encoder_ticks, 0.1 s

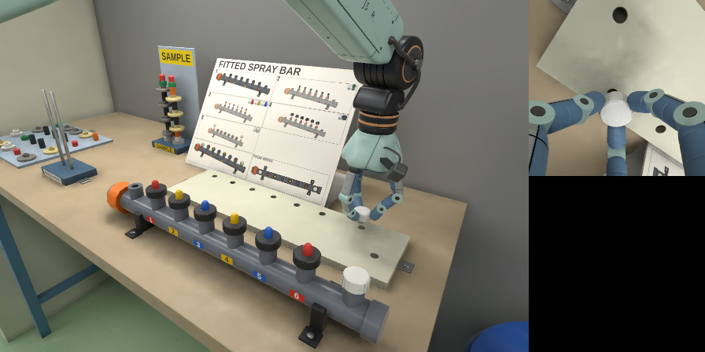R joints 13 53 60 2 60 -114, 620 -148 53, -1 0 -100, -18 98 1, 25, tips 0 -21 146, 17 9 146, -18 10 146. Torso joints 287. Base. Camera 118 -289 353, 73 52 -43, 58 -81 1
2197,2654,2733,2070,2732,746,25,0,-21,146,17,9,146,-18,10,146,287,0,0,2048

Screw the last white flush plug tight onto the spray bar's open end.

2166,2583,2834,2066,2702,710,10,0,-14,144,8,4,142,-9,5,142,287,0,0,2048
